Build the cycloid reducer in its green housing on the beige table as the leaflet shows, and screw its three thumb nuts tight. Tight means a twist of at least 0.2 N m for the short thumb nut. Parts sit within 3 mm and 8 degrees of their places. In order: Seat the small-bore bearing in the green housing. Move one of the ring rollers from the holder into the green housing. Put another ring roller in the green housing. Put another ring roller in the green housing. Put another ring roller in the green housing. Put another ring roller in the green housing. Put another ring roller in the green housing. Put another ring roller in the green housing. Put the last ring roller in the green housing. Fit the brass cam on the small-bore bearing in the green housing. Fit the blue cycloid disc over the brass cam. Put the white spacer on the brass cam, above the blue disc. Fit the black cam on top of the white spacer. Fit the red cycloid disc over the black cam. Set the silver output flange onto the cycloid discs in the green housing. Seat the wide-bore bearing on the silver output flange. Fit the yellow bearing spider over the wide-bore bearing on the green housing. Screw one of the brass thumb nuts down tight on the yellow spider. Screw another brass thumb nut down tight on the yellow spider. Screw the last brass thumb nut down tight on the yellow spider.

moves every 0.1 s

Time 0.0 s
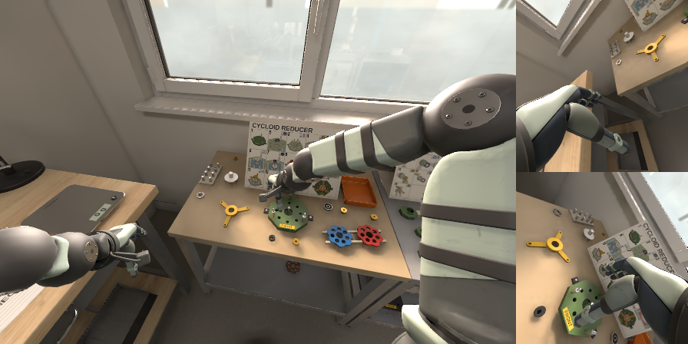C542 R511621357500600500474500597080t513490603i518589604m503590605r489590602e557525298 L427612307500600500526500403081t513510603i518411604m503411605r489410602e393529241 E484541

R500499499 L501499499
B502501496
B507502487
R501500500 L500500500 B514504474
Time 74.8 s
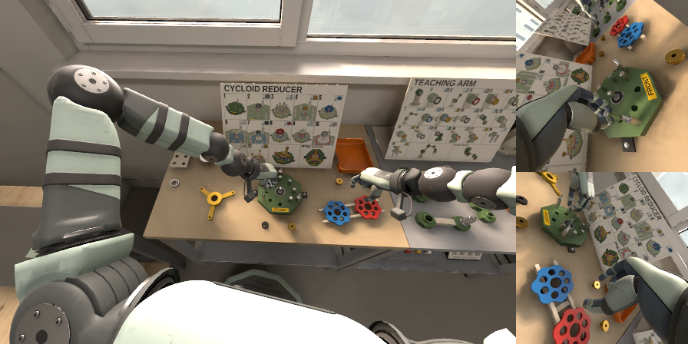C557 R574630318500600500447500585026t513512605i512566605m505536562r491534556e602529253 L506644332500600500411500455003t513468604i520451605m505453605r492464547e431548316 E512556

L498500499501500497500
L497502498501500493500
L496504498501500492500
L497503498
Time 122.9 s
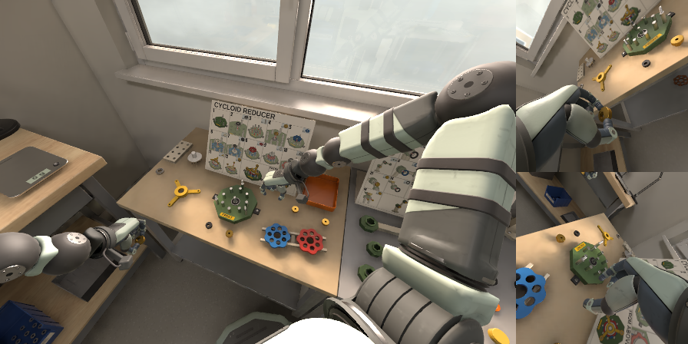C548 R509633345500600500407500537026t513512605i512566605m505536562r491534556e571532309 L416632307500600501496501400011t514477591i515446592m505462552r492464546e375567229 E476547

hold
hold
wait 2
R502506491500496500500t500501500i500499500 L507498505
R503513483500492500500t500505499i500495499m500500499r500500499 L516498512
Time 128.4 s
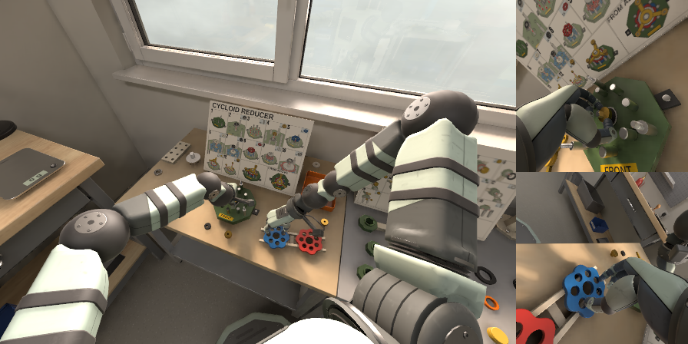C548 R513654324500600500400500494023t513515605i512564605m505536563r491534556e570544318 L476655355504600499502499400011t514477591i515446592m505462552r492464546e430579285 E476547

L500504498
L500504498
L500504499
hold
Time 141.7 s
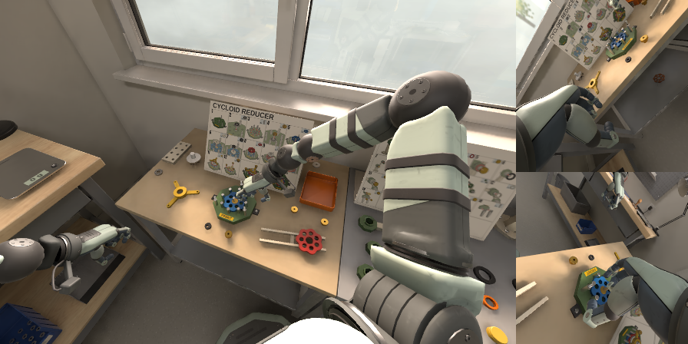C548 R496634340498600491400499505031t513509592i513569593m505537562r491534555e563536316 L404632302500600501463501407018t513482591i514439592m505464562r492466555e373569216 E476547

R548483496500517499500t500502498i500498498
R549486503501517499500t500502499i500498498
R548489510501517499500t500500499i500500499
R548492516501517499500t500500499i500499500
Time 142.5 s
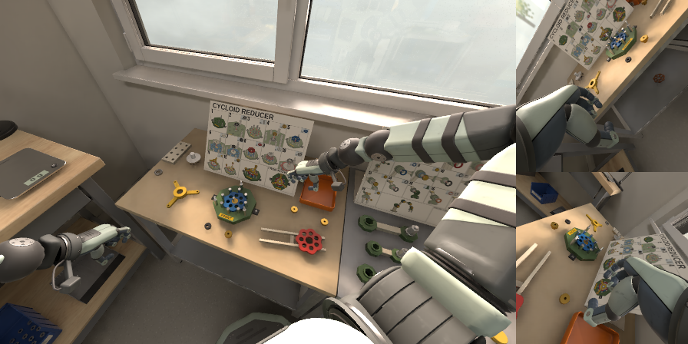C548 R535626351496600495415499552029t513511591i513567591m505537562r492534555e590533296 L404632302500600501463501407018t513482591i514439592m505464562r492466555e373569216 E476547

R539504533501517498500e497502504
R537506535501517498500e497506509
R534508537501517499500
R533510538501517499500
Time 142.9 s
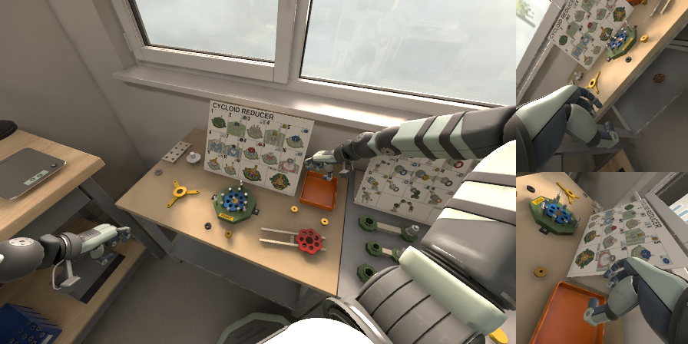C548 R551629366497600497431500572028t513512591i513567591m505537562r492534556e590536299 L404632302500600501463501407018t513482591i514439592m505464562r492466555e373569216 E476547

R530513539501517499500
R527515540501517498500
R524518541501517498500
R520521541501518499500
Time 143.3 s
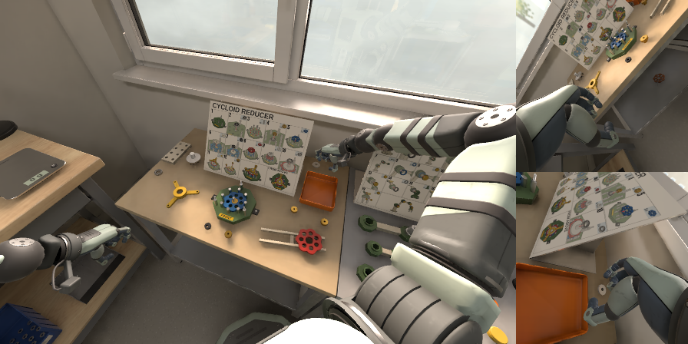C548 R563635383498600498450501587028t513512591i513567591m505537562r492534556e587544307 L404632302500600501463501407018t513482591i514439592m505464562r492466555e373569216 E476547

R516525541500518499500
R512527540500517498500
R507530538501516498500
R501531534501516498500
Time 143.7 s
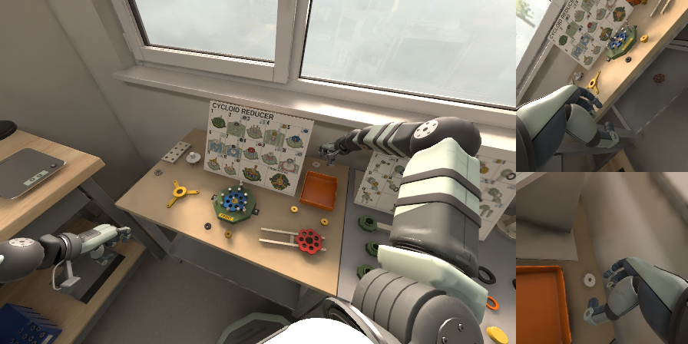C548 R569647400500600498473502596028t513512591i513567591m505537562r492534556e579558319 L404632302500600501463501407018t513482591i514439592m505464562r492466555e373569215 E476547

R497529527501512499500
R494524520501507499500
R494518512
R495512506501501500500
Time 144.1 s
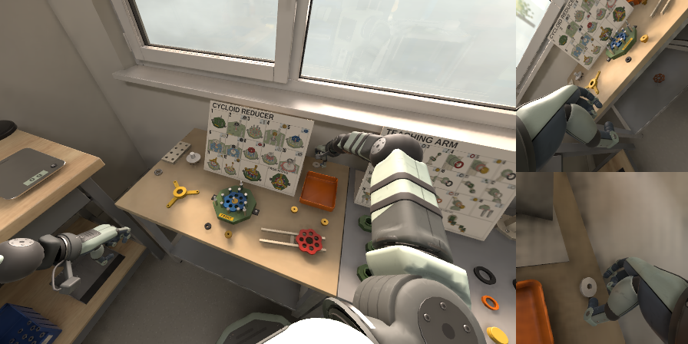C548 R567658410501600498486502599028t513512591i513567591m505537562r492534556e570571325 L404632302500600501463501407018t513482591i514439592m505464562r492466555e373569215 E476547

R498506501
hold
hold
hold
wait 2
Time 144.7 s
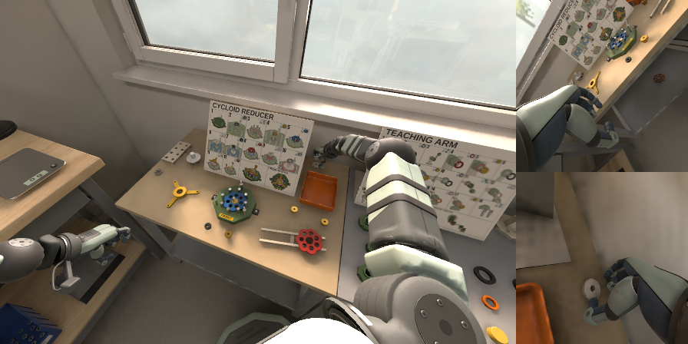C548 R567660410500600499486501599028t513512591i513567591m505537562r492534556e569573326 L404632302500600501463501407018t513482591i514439592m505464562r492466555e373569215 E476547

R499498499
hold
hold
R500499498
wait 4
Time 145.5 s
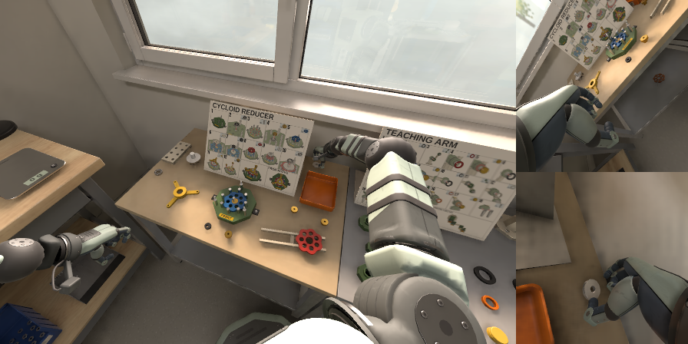C548 R567660410500600499486501599028t513512591i513567591m505537562r492534556e569573326 L404632302500600501463501407018t513482591i514439592m505464562r492466555e373569215 E476547

hold
R500500498
R499503498
R499505498
R499505498
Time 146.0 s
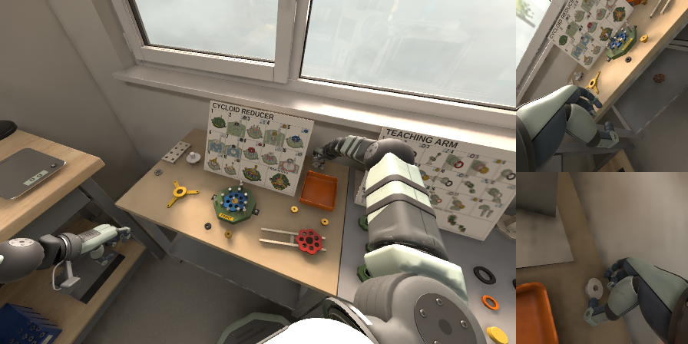C548 R566661410500600499486501599028t513512591i513567591m505537562r492534556e569574326 L404632302500600501463501407018t513482591i514439592m505464562r492466555e373569215 E476547

R499504498
R499504498
R500504499
R500505499
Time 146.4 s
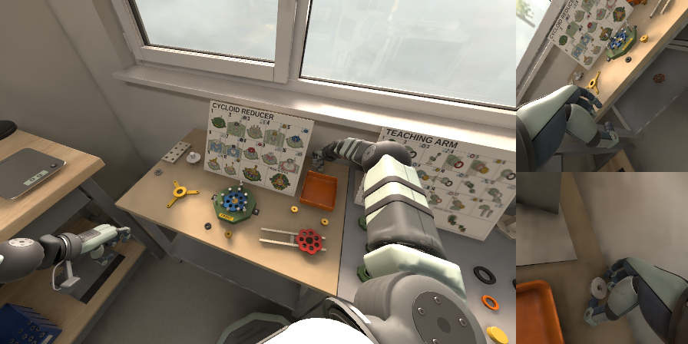C548 R566664410500600499486501599028t513512591i513567591m505537562r492534556e568576326 L404632302500600501463501407018t513482591i514439592m505464562r492466555e373569215 E476547

R500504499
R500499499
hold
hold
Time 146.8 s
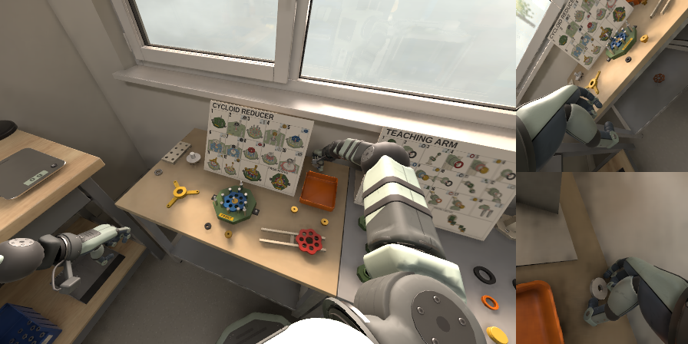C548 R566664410500600499486501599028t513511591i513567591m505537562r492534556e568576326 L404632302500600501463501407018t513482591i514439592m505464562r492466555e373569215 E476547

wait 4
R500499498t501504500i500496501
Rt501506499i500495500
Rt501505500
Ri500495500
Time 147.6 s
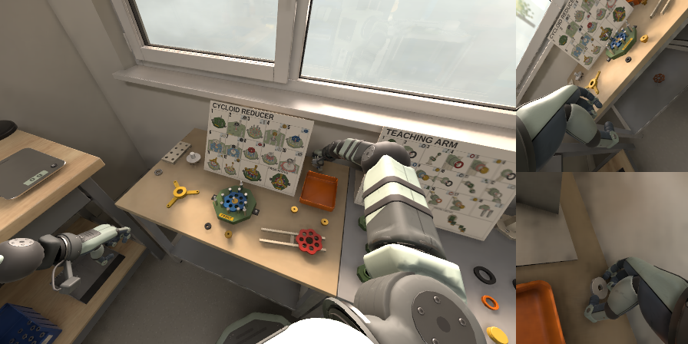C548 R566664410500600499486501599021t514516590i514563591m505537562r492534556e568576326 L404632302500600501463501407018t513482591i514439592m505464562r492466555e373569215 E476547

Rt500501500i501495500
Rt499498500i500499500
Rt499500499i500498499r500500499
Rt500503499i500497498m500500497r500500497
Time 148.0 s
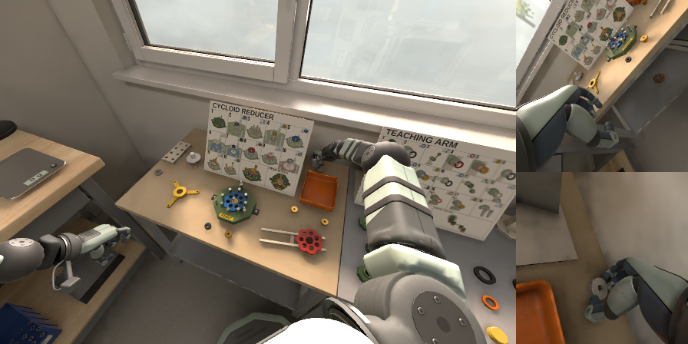C548 R566664410500600499486501599021t513515591i514561591m505537562r492534556e568576326 L404632302500600501463501407018t513482591i514439592m505464562r492466555e373569215 E476547

Rt501505499i501495498
hold
R501492495500499500500t501506499i501493499m500500497r500500498
R503481490500497500500r500500498
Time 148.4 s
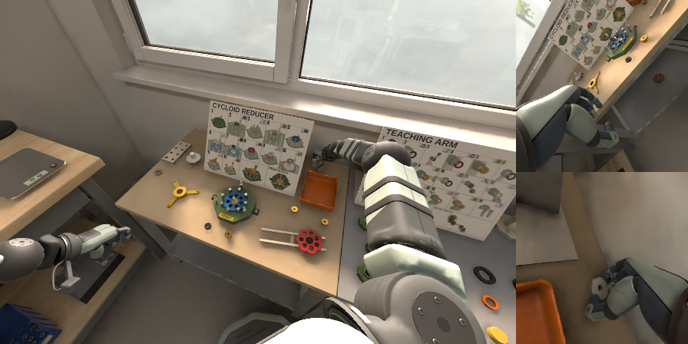C548 R566663409500600498485502599019t514517591i514559591m505537559r492534553e569575326 L404632302500600501463501407018t513482591i514439592m505464562r492466555e373569215 E476547

R504469481500494500500t501507498m500500497r500500498
R502461470500489500500t500507498m500500497r500500498
R496461460500485500500r500500498
R490464455500484501500
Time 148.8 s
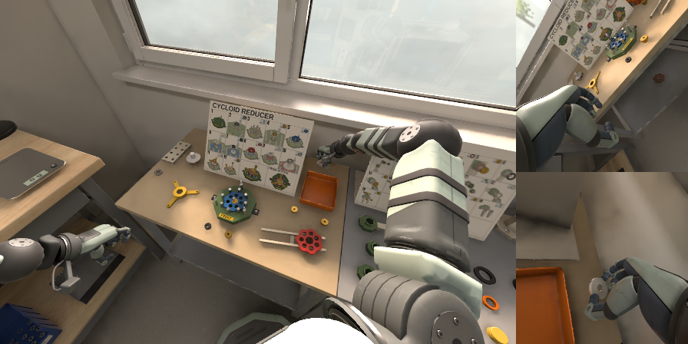C548 R567649398501600499471501596018t514517591i514559592m505537555r492534550e579557319 L404632302500600501462501407018t513482591i514439592m505464562r492466555e373569215 E476547

R485469453499484501500m500500498r500501498
R481473453499484500500
R477476453499484500500
R473478452500484500500e510475475
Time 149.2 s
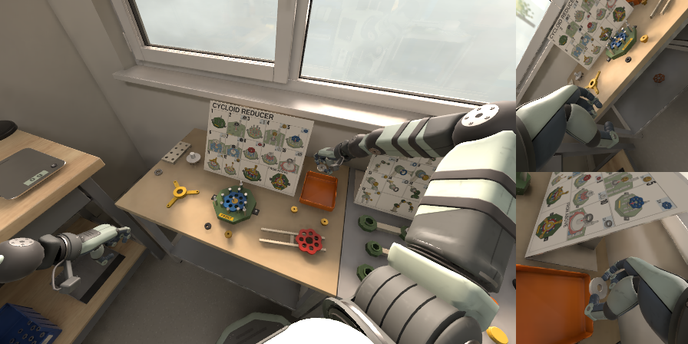C548 R559637379501600499450501587018t514517591i514559592m505537553r492535548e586542307 L404632302500600501463501407018t513482591i514439592m505464562r492466555e373569215 E476547

R471482452500484500500m500501499r500501499
R469485453499484500500
R466487456499484500500
R464490457500484500500
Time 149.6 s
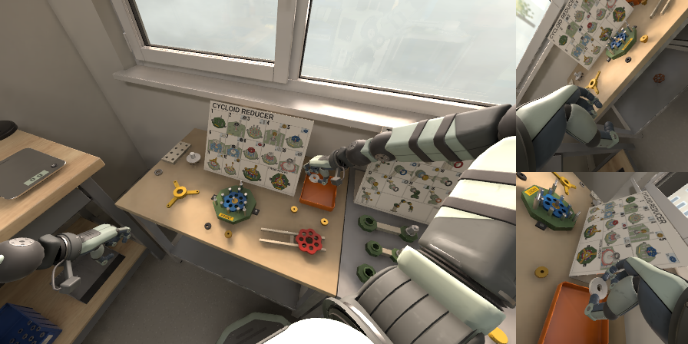C548 R546631360501600499432502573019t514517591i514559592m505538552r492536547e587533299 L404632302500600501463501407018t513482591i514439592m505464562r492466555e373569216 E476547

R461492459500484500500
R459495461499484500500
R456498465499484500500e487495507
R454501468500484501500
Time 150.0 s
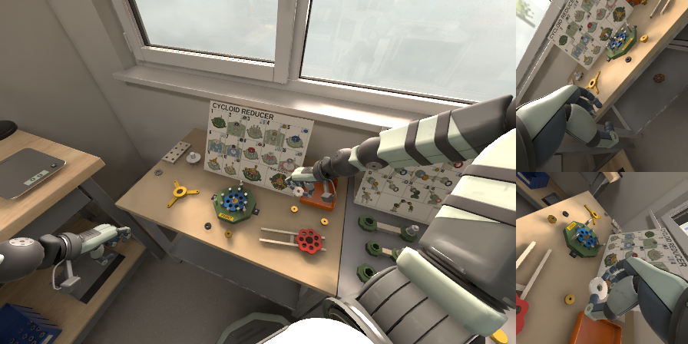C548 R528629344502600499417502555019t514517591i514559592m505538552r492536547e583529298 L404632302500600501463501407018t513482591i514439592m505464562r492466555e373569216 E476547

R452504474500485501500
R450507480500485500500
R448511489500484500500
R447515497500484500500
